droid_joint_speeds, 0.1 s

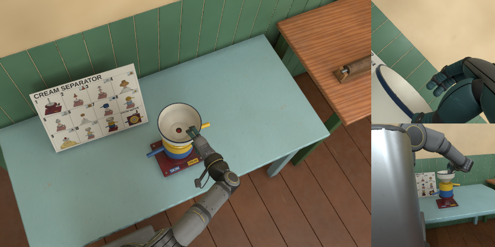R joints 123 17 51 111 79 67 -120, 349 -332 1061, 71 4 -71, 70 4 71, 37, tips 13 15 104, 18 65 105, 3 65 105. Torso joints 481. Base. Camera -70 -46 2266, 36 -22 -91, -42 -91 5

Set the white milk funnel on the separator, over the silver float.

[0.32, -0.24, -0.19, -0.06, -0.07, 0.56, 0.16, 0.25, 0.000, -0.013, 0.000, 0.000, 0.010, 0.000, 0.000, 0.014, 0.000, 0.000, 0.000, 0.000, 0.00]
